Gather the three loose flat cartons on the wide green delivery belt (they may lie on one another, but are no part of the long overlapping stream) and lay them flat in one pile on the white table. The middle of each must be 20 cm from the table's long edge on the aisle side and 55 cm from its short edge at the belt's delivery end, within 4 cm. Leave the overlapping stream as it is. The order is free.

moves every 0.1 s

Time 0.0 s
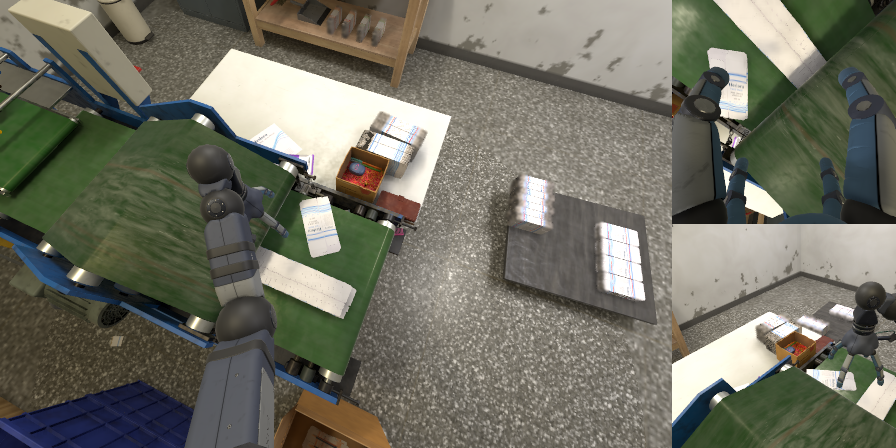C569 R446657313500600500408500539150t500414647i586500647m500586647r414500647e463613250

hold
Rt500498499i503500499m500503499r497500499
Rt500490495i510500495m500510495r490500495
Rt500481488i520500489m500520489r480500489
Rt500476482i525500484m500525484r475500484
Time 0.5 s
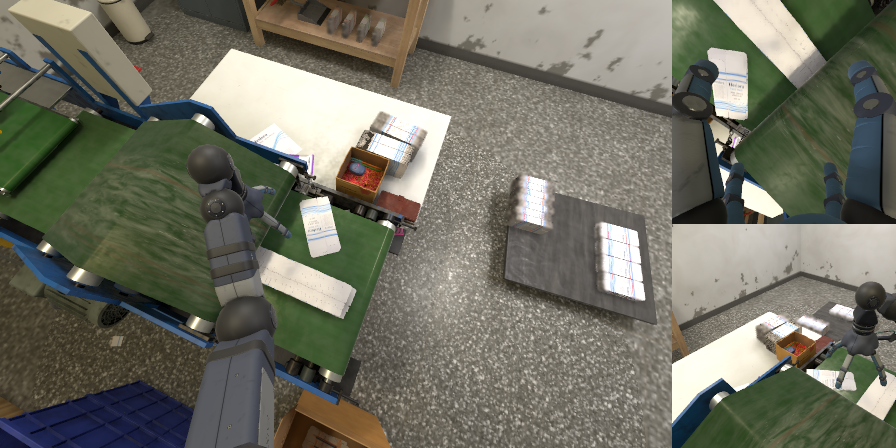C569 R446657313500600500408500539150t500401639i598500641m500598641r402500641e463613250

Rt500480485i520500486m500520486r480500486
Rt500490490
Ri505500495m500505495r495500495
Rt500500499
hold
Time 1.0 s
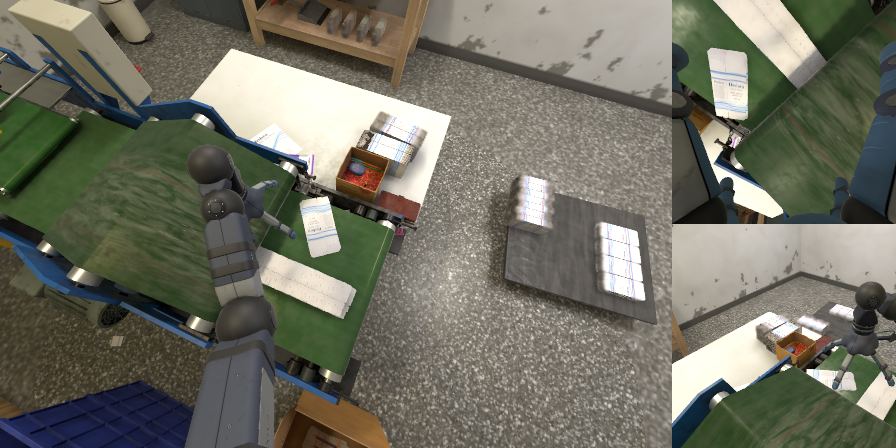C569 R446657313500600500408500539150t500388628i613500629m500613629r387500629e463613250

B502498501
B506494505
B512488509
B518482514
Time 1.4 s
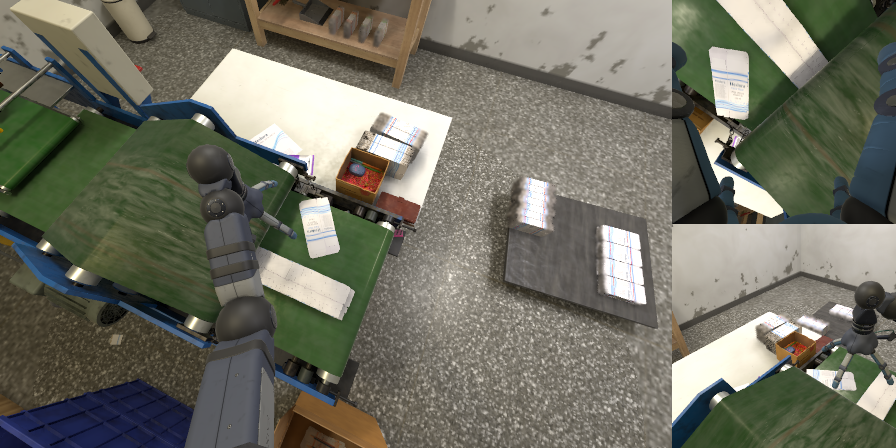C569 R446657312500600500408500539150t500387627i612500630m500612630r388500630e463613251

B524477519
B529472523
B534467527
B539462530
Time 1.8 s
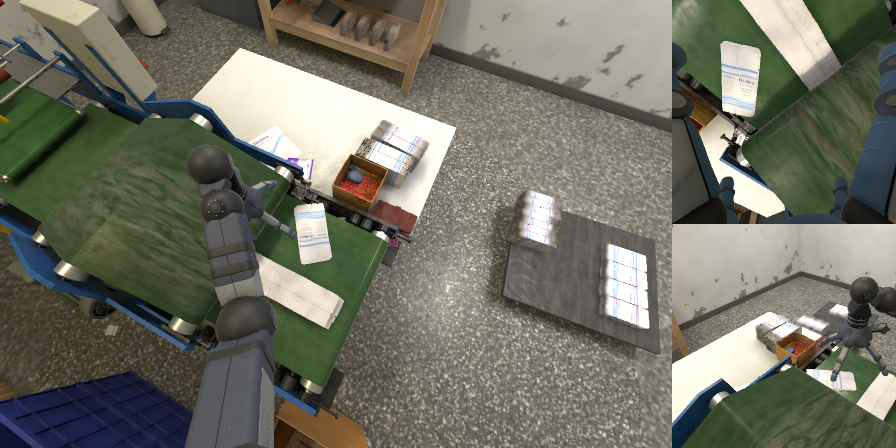C569 R446657312500600500408500539150t500387627i612500630m500612630r388500630e463613251

B543459533
B546456536
B549454538
B551452539
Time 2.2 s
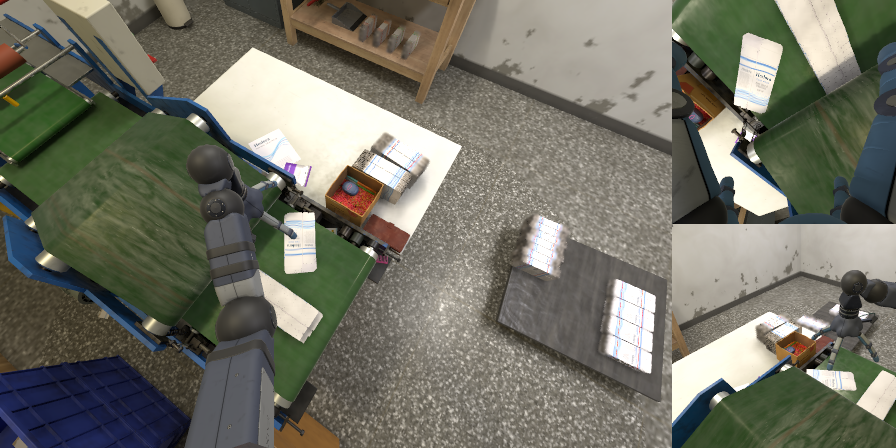C569 R446657312500600500408500539150t500387627i612500630m500612630r388500630e463613251

B552451540
B552451541
B552451540
B551452539
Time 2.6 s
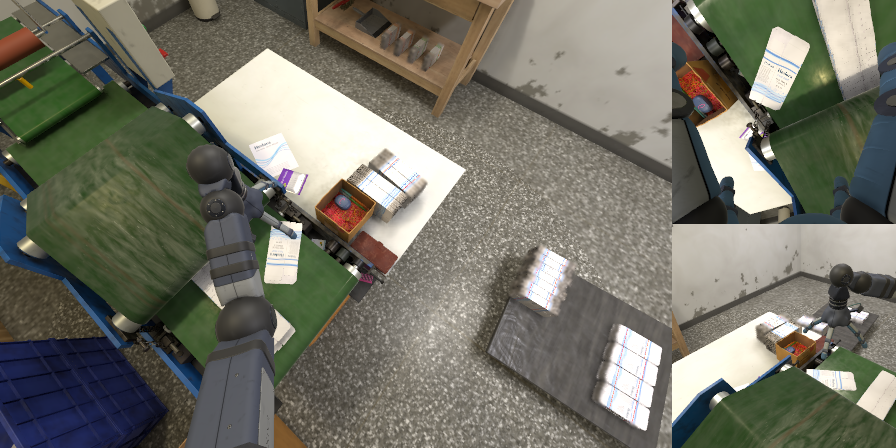C569 R446657312500600500408500539150t500387627i612500630m500612630r388500630e463613250

B550453538
B547455537
B543458534
B539462531
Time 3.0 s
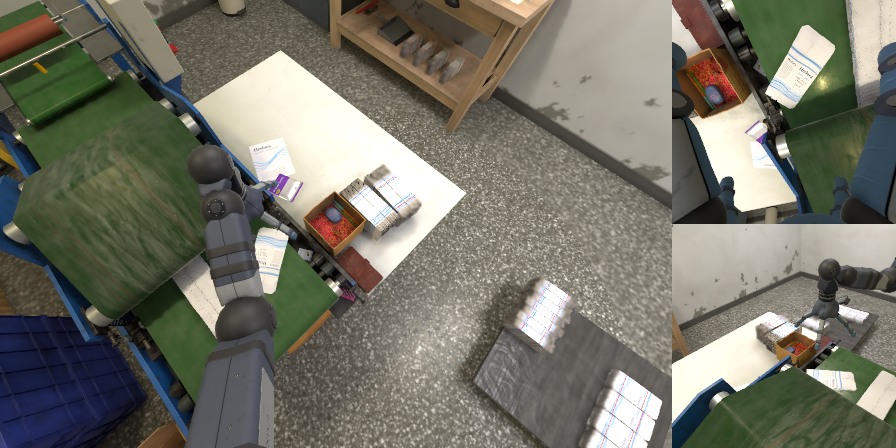C569 R447657312500600500408500539150t500387627i612500630m500612630r388500630e463613250

B535466527
B531471524
B525476520
B520481515
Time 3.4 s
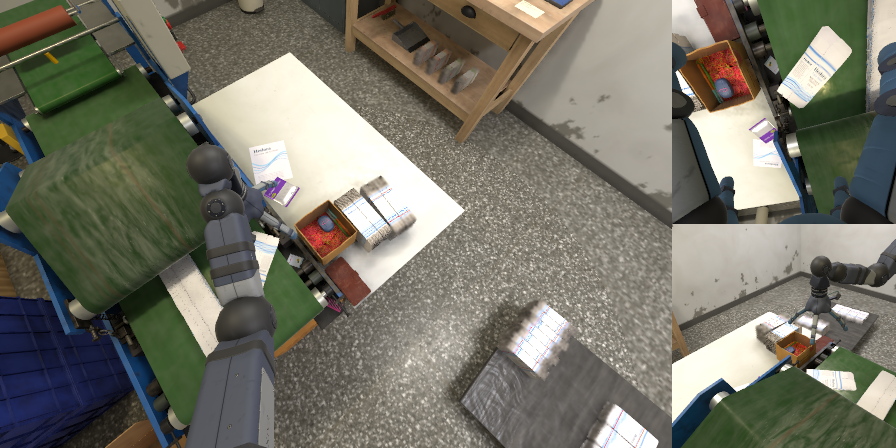C569 R447657313500600500408500539150t500387627i612500630m500612630r388500630e463613250

B513486511
B507492506
hold
hold
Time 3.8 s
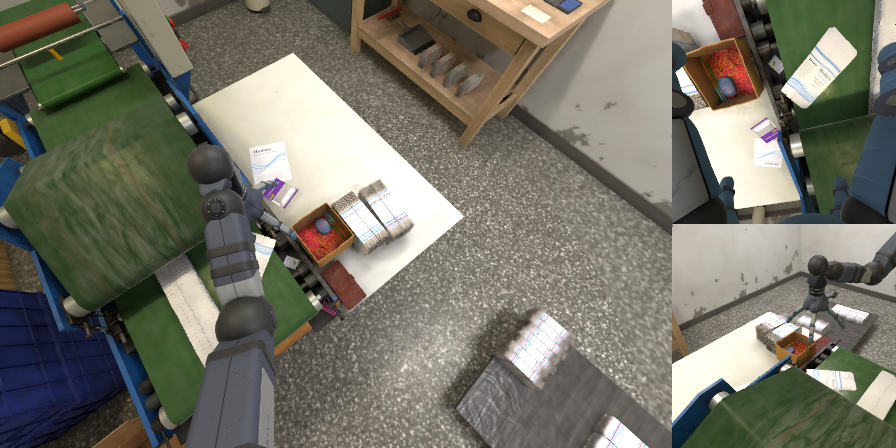C569 R447657313500600500408500539150t500387627i612500630m500612630r388500630e463613250

hold
hold
hold
R491514491500489500500t500503502i496500502m500496502r504500502
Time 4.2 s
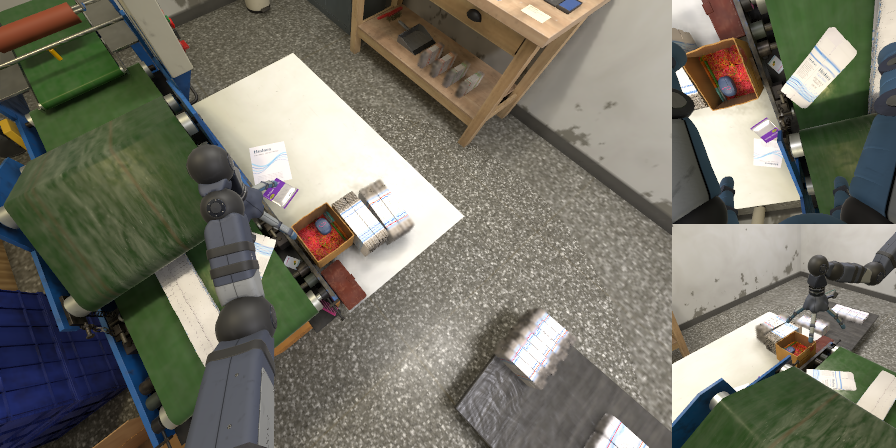C569 R446657312500600500407500538150t500387627i612500630m500612630r388500630e463613250

R483527483500478500500t500507506i492500505m500492505r508500505
R479534478500474500500t500510508i490500506m500490506r510500506
R479533480500474500500t500511510i492500505m500492505r508500505
R479534479500473500500t500505504i495500503m500495503r505500503
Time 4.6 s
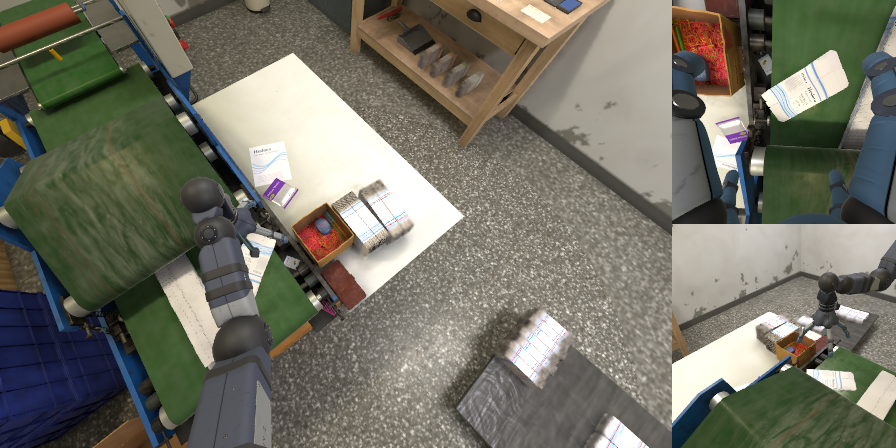C569 R437672304500600500400500500150t500398636i602500636m500602636r398500636e460620243

R480535479500474500500t500504503i496500503m500496503r504500503
R481535480500475500500i498500501m500498501r502500501
R481535481500477501500
R482537483501478501500t500502502i498500502m500498502r502500502
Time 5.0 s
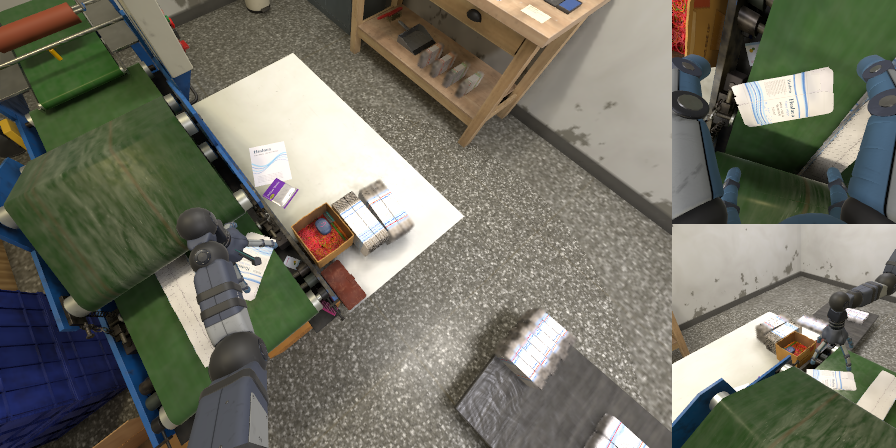C569 R429687295500600499406500465150t500400638i599500638m500600638r400500638e458624236

R485537484501481500500t500500499i499500501m500499501r501500501
R491523490500488500500t500500499
R497508497t500501500
Ri498500501m500498501r502500501
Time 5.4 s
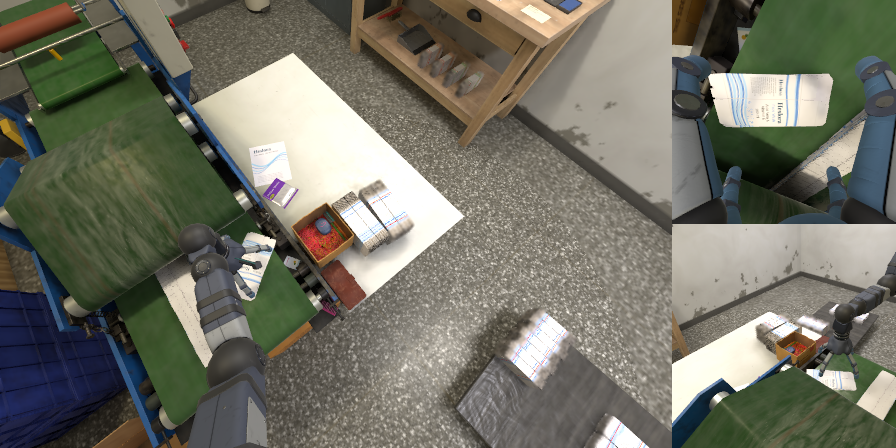C569 R426695292500600500413500451150t500401638i598500639m500599639r402500639e457625233

Rt500501502
R500501500
R500505500e500506499
R500513500t500501500e500514499
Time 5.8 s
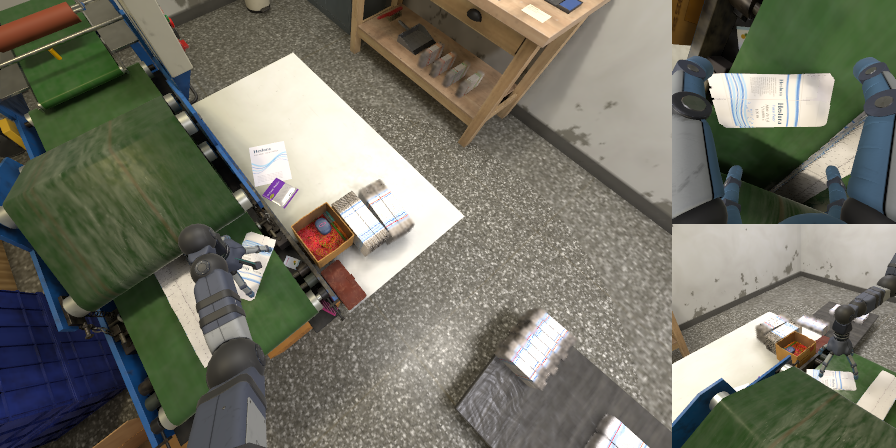C569 R426695292500600500413500451150t500402639i597500640m500597639r403500639e457625233

R500521500i501500500m500501500r499500500e500521499
R500525500e500523500
R500524500e500523500
R500520500e500523499
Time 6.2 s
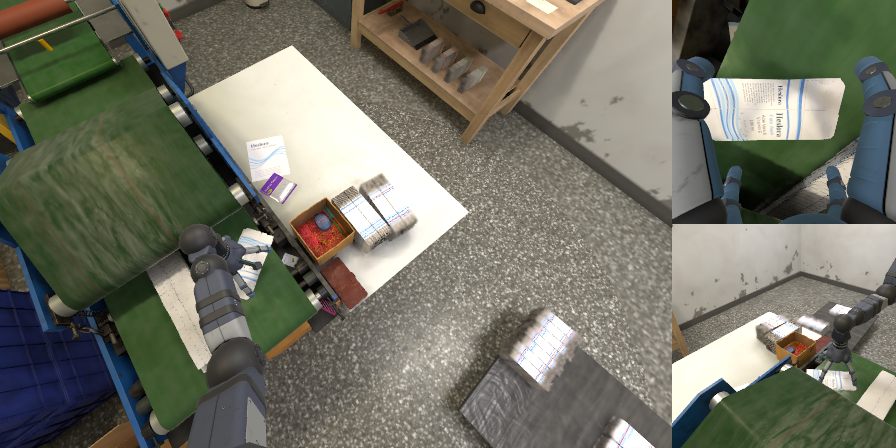C569 R426696292500600500413500451150t500403639i598500639m500598639r402500639e457624233

R500512500e500516499
hold
R500500501
hold
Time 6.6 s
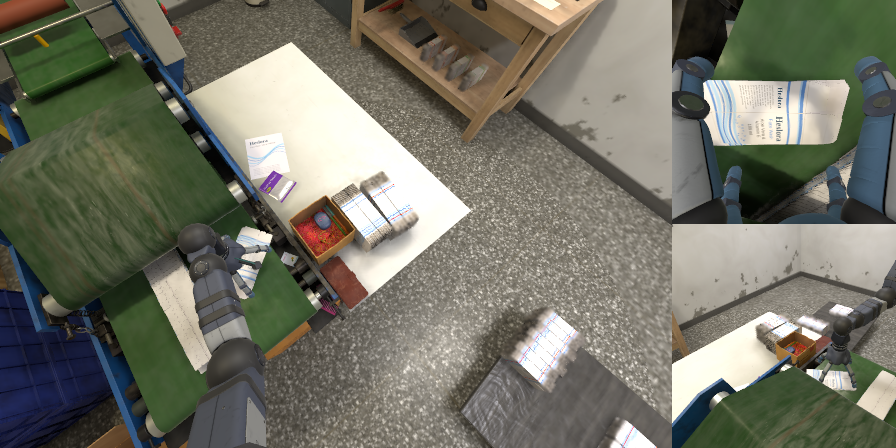C569 R426695292500600500413500451150t500403639i598500639m500598639r402500639e457625233

hold
R500514504
R499527507
R499526506500499500500
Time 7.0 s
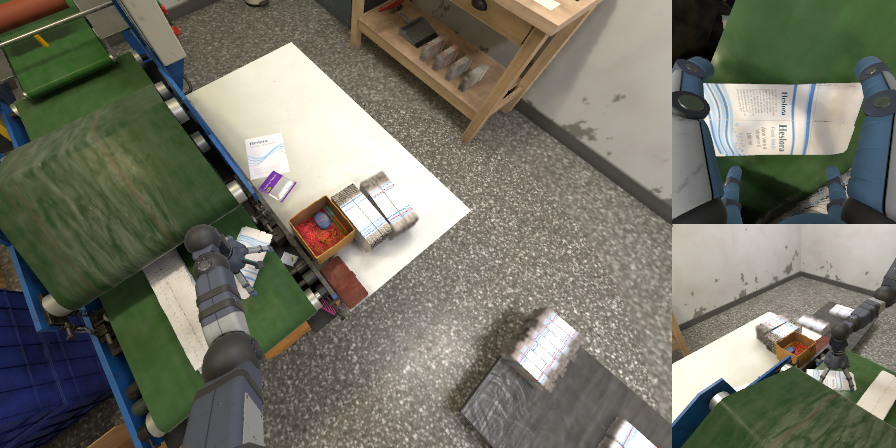C569 R426702294500600499413500451150t500403639i598500639m500598639r402500639e456623236

R500517502
R500509500
R500504499
Ri499500500r501500500
Rt500500501m499499500
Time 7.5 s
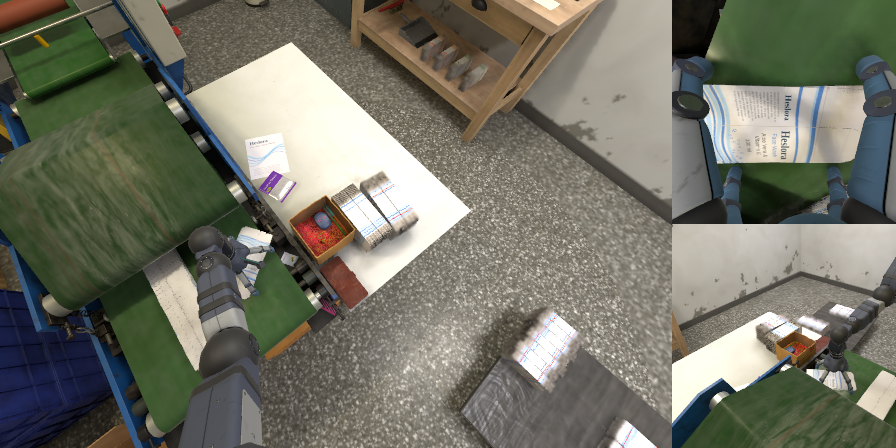C569 R425705294500600500413500451150t500402639i599500639m501599639r402500639e455622237

R501503499500501500500i498500501
R501503499500505500500m499498500
R501502499500510500500
R501501498499512500500i497501501m499498501
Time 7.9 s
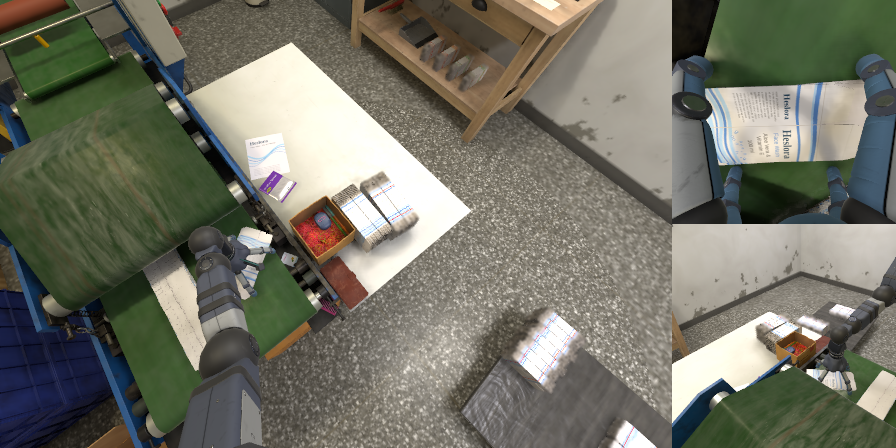C569 R425704294500600501409500458150t500401639i599499638m500598638r402501639e455622237

R500501497499513500500i497501501
R498501499500519500500i497502502r501499501
R497501500500524500500m499499501
R498501500500526500500
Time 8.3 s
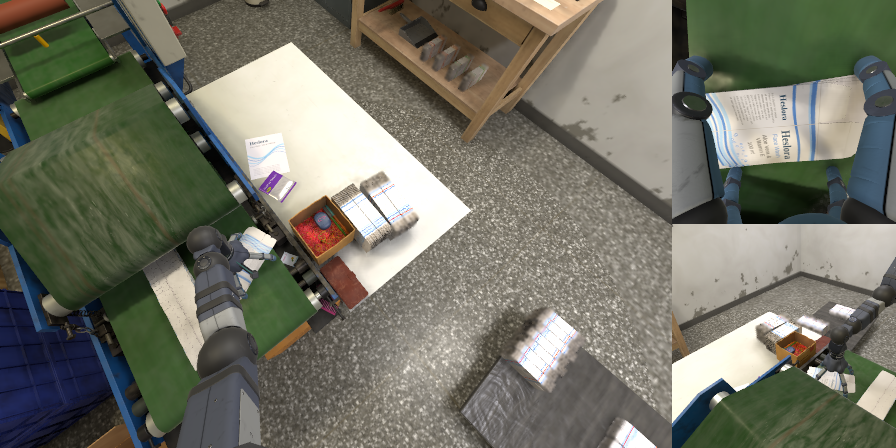C569 R425704295500600500401500485150t500401639i598499639m500598639r402501639e454622238

R499501498500525500500
R503501492500519500500t500501501
R508501488500512500500r501498501
R511502485500508500500t500501500m500500501
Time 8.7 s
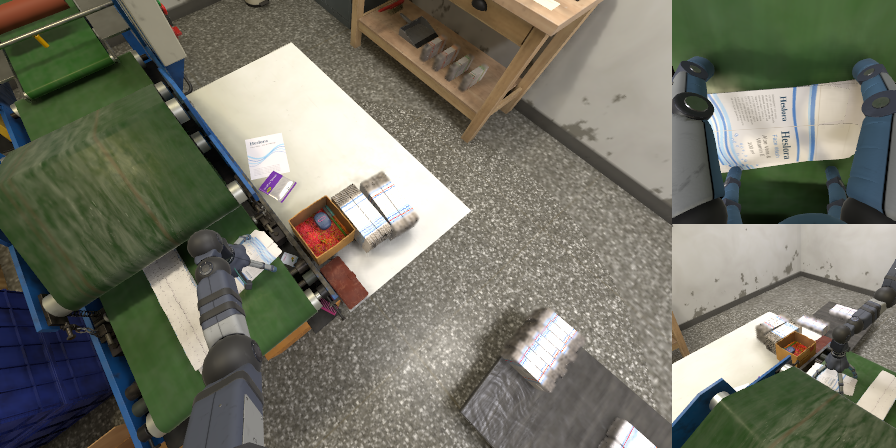C569 R426704292500600500400500508150t500402640i596501640m499597639r401500639e456624235

R513502483499506500500m501500500r502499501
R516502479
R519502476i501499499
R520502473
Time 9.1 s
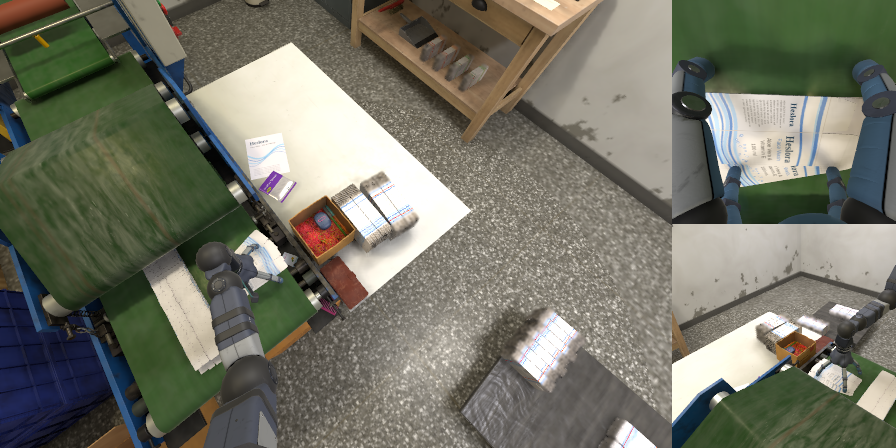C569 R432704284500600500401500512150t500403640i596501640m500598639r402499639e462631226

R521502473500501500500t500499500
R521502473i501499499r502500501
R520502473
R520502473i501498500
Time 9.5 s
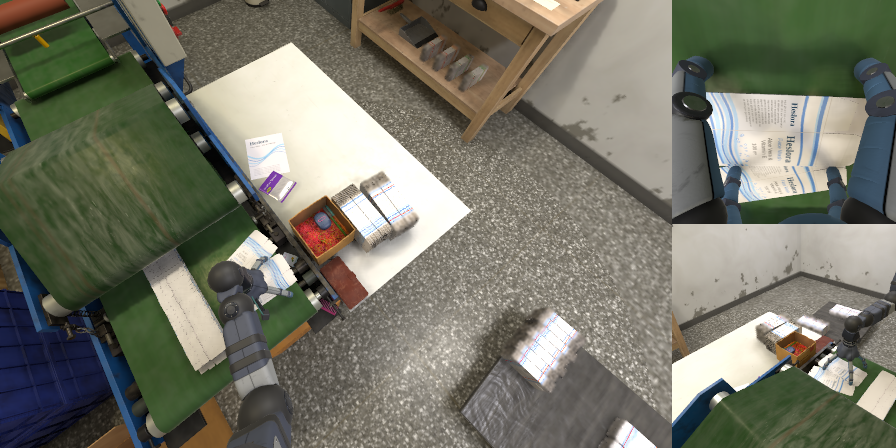C569 R440704275500600501401499513150t500402639i597501639m500598639r402499639e468637213

R520502473i501498500
R521502474
R521502474r501501500
R521502473t500501500
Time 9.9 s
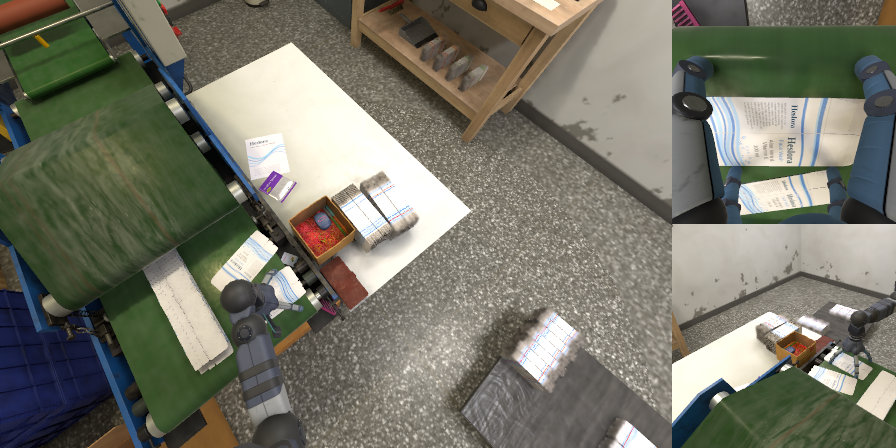C569 R449704263500600500401500513150t500402639i599499639m500598639r402500639e474640202

R519501474
R512500484i500501500
Rr501499501
R500500499m500498501
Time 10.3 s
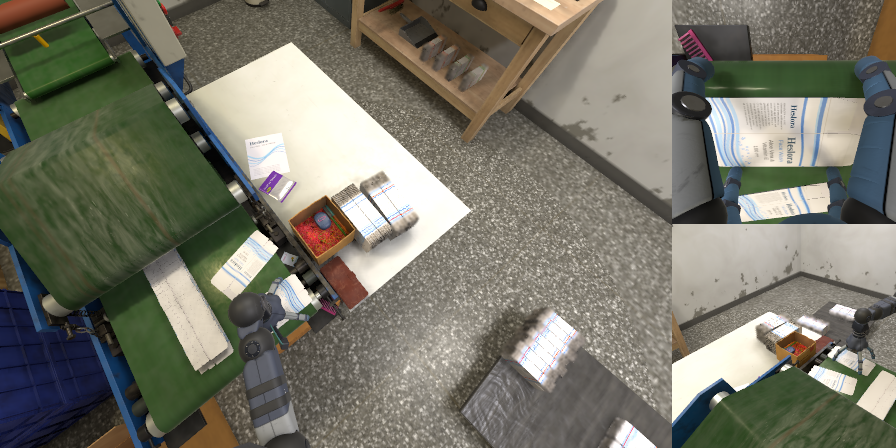C569 R453704258500600501401499513150t500403639i598500639m500598639r402500639e477640195

hold
R501501499499499499500
R501501501499495500500
R501501502500491500500m501498502
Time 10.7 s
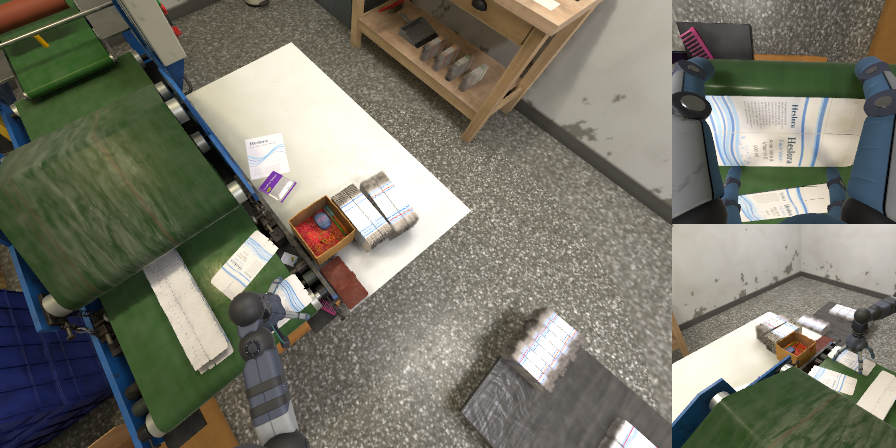C569 R453704258499600500400499508150t500403639i598500639m500598639r402499639e477640195

R501501502500488500500
R502501502500487499500
R501501501499485499500
R501501499499483500500r501501501
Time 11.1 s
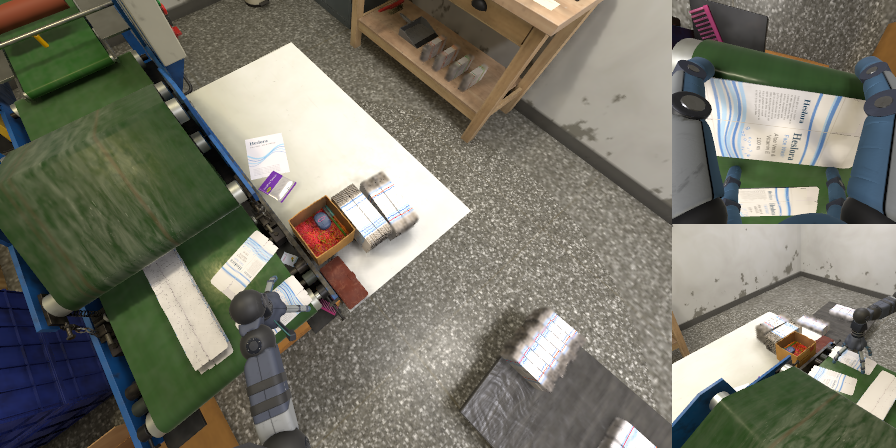C569 R453704259500600500401500488150t500402639i598500639m499599639r402499639e477640196

R501501498500481500500
R501501498500481499500
R501501499500479499500
R502501499500476500500
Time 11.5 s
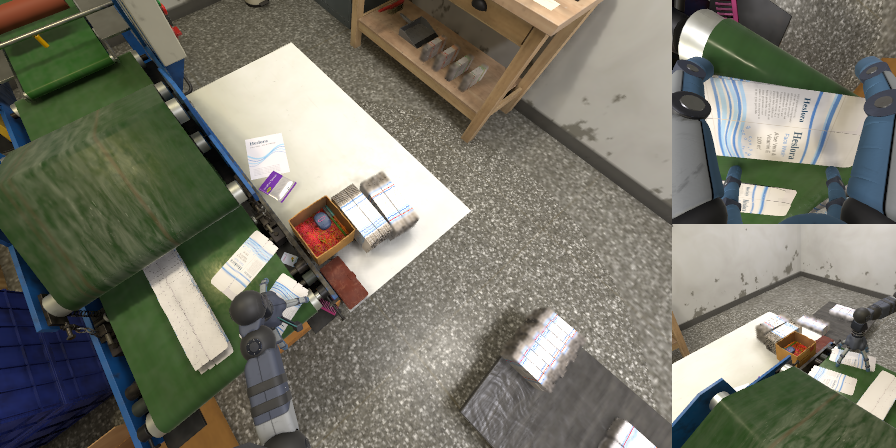C569 R454704259500600501408500460150t500402639i598500639m499598640r402500640e477640195

R502501498499473500500m502497500r501501500
R502501499499472499500
R502501500500472499500
R502501499500473500500
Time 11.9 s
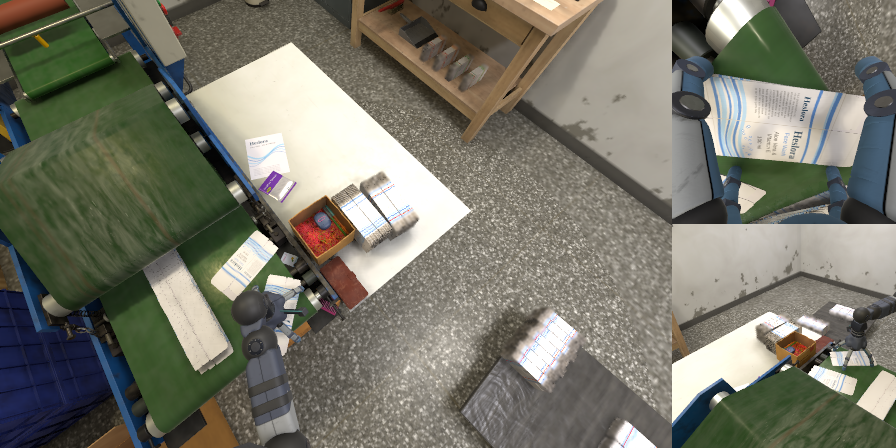C569 R455704258500600500431500428150t500402639i598500639m500597639r402500639e477640195

R502501499500473500500m501498501r501502500
R501501499500473500500
R502501500500474500500m501498502
R501500500500477500500t500498498i502500498m501502499r498500498
